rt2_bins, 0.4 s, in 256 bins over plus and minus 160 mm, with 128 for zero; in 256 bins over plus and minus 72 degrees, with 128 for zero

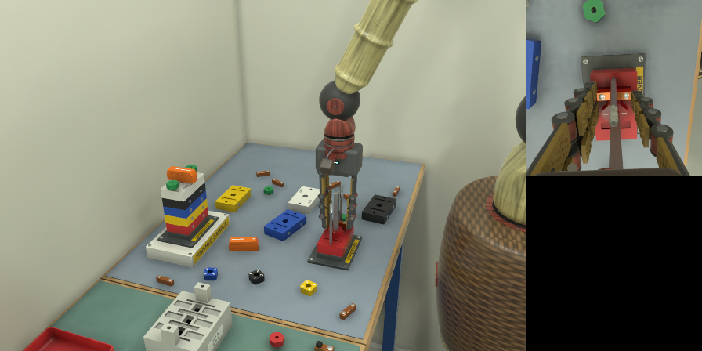R 423 -12 75, 0 0 -100, -100 8 0, 38. Camera 244 1006 705, 29 -84 -45, -95 -30 -5

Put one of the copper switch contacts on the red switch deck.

0 128 129 122 128 128 128 198
